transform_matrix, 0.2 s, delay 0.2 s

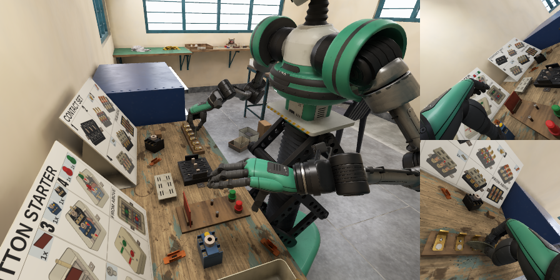R 368 -207 60, 9 -9 -99, 87 -48 12, 0, tips 13 40 123, 23 51 125, 6 53 124, -10 43 56, -22 42 51. L 424 304 157, 45 -31 -84, -69 48 -54, 96, tips 15 12 123, 21 -106 124, 4 -106 125, -13 -107 122, -28 -104 102. Base. Camera 607 627 504, -30 -81 -50, -94 33 2
right matrix: 0.488 0.868 0.089 0.368 0.872 -0.481 -0.087 -0.207 -0.033 0.120 -0.992 0.060; gripper: 0.000; thumb: 0.013 0.040 0.123; index: 0.023 0.051 0.125; middle: 0.006 0.053 0.124; ring: -0.010 0.043 0.056; little: -0.022 0.042 0.051
left matrix: -0.571 -0.688 0.449 0.424 -0.821 0.482 -0.306 0.304 -0.005 -0.543 -0.839 0.157; gripper: 0.096; thumb: 0.015 0.012 0.123; index: 0.021 -0.106 0.124; middle: 0.004 -0.106 0.125; ring: -0.013 -0.107 0.122; little: -0.028 -0.104 0.102
base: 0.000 0.000 0.000

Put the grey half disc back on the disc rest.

right matrix: 0.488 0.869 0.086 0.373 0.872 -0.481 -0.089 -0.197 -0.036 0.118 -0.992 0.056; thumb: 0.017 0.061 0.114; index: 0.020 0.039 0.119; middle: 0.005 0.043 0.119
left matrix: -0.571 -0.688 0.449 0.424 -0.821 0.481 -0.306 0.303 -0.006 -0.543 -0.839 0.157
